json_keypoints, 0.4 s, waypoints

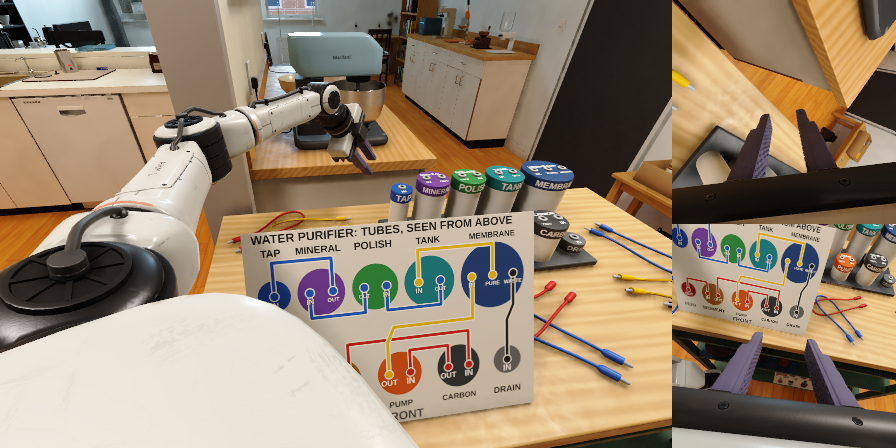R 367 -23 283, 24 68 -69, 94 -33 0, 56. L 593 697 154, 63 15 -76, 62 50 61, 33. Base. Head 59 36. Camera 115 75 519, 42 69 -59, 86 -52 0
{"right": {"points": [338.3, -105.1, 366.1, 331.1, -10.6, 283.3, 402.9, -35.5, 283.4]}, "left": {"points": [518.2, 679.0, 245.8, 609.6, 710.7, 170.1, 576.9, 684.0, 137.9]}, "base": [0.0, 0.0, 0.000], "head": [1.029, 0.628]}

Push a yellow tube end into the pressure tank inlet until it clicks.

{"left": {"points": [469.2, 699.4, 212.6, 548.1, 719.4, 120.5, 523.8, 674.7, 105.3]}, "base": [-0.4, 0.0, 0.001]}
